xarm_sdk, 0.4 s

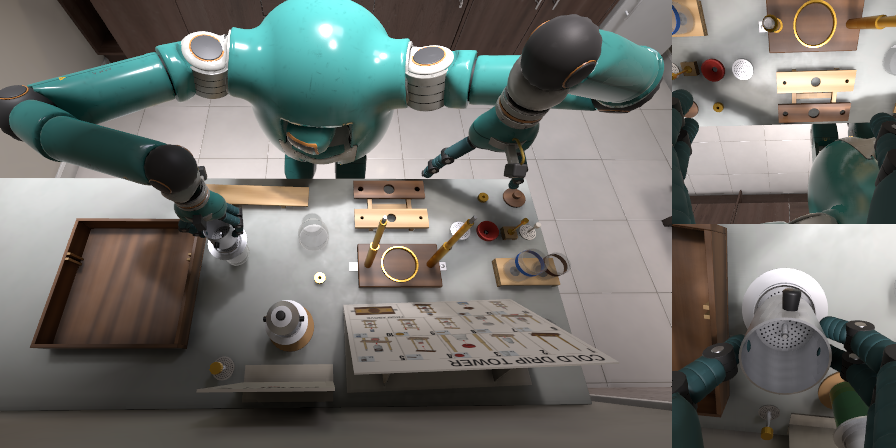R 397 -193 161, 1 -1 -100, -26 97 -1, 50, tips 0 -34 145, 12 33 147, -12 33 147. L 327 293 339, 0 0 -100, 0 -100 0, 126, tips 0 75 145, 12 -74 147, -12 -74 147. Base. Camera 655 71 812, -41 -1 -91, -7 100 2
right.set_servo_cartesian([397.2, -192.8, 161.5, -179.2, 0.2, -165.0])
right.set_gripper_position(338)
right.move_thumb(0.0, -34.1, 145.3)
right.move_index(11.5, 33.3, 146.7)
right.move_middle(-11.5, 33.0, 146.7)
left.set_servo_cartesian([327.5, 292.8, 339.1, 179.9, -0.1, 0.0])
left.set_gripper_position(850)
left.move_thumb(0.0, 75.1, 145.4)
left.move_index(11.5, -74.1, 146.5)
left.move_middle(-11.5, -74.1, 146.5)
base.move(0.0, 0.0, 0.0)

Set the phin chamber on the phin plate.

right.set_servo_cartesian([395.9, -192.8, 155.6, -179.3, 0.0, -164.9])
right.set_gripper_position(237)
right.move_thumb(0.0, -22.0, 143.1)
right.move_index(11.5, 23.8, 145.3)
right.move_middle(-11.5, 23.5, 145.3)
left.set_servo_cartesian([327.7, 293.0, 339.2, 179.9, -0.1, 0.0])
base.move(0.1, 0.0, 0.0)
